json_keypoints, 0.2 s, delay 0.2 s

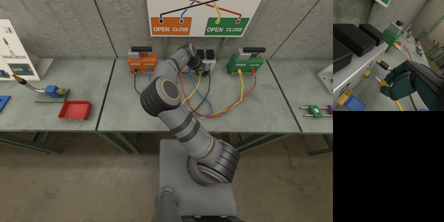R 535 -31 56, 21 0 -98, -3 -100 -1, 9, tips 13 29 103, 16 51 105, 4 51 105. Base. Head 0 62. Camera 4 159 618, 47 0 -88, 0 -100 0
{"arm": {"points": [510.2, -31.2, 173.2, 535.3, -16.5, 55.9, 534.6, -45.7, 55.7], "thumb": [13.1, 29.4, 103.5], "index": [16.1, 51.4, 105.0], "middle": [4.2, 50.9, 104.7]}, "base": [0.0, 0.0, 0.000], "head": [0.001, 1.083]}

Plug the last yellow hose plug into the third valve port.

{"arm": {"points": [529.8, -30.9, 178.0, 541.5, -19.2, 58.7, 543.0, -39.2, 58.6], "thumb": [13.7, 51.2, 93.6], "index": [16.5, 35.3, 98.8], "middle": [4.3, 44.6, 101.9]}, "base": [0.1, 0.1, 0.000], "head": [0.000, 1.082]}
